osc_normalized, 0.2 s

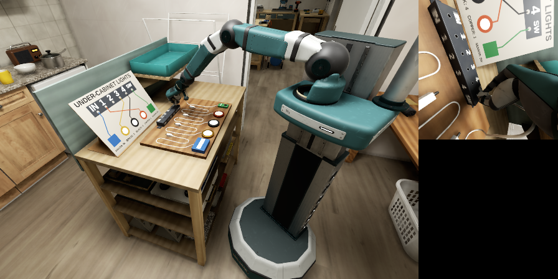R 217 -735 75, -35 -35 -87, 73 -69 -2, 1, tips 17 35 124, 17 57 125, 7 45 63. Base. Camera 696 269 644, -46 -63 -62, -80 60 -2

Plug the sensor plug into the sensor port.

[-0.004, 0.006, -0.022, 0.000, 0.000, 0.000, 1.00, 0.000, 0.000, 0.000, 0.000, 0.000, 0.000, 0.000, 0.000, 0.000, 0.000, 0.000, 0.000]
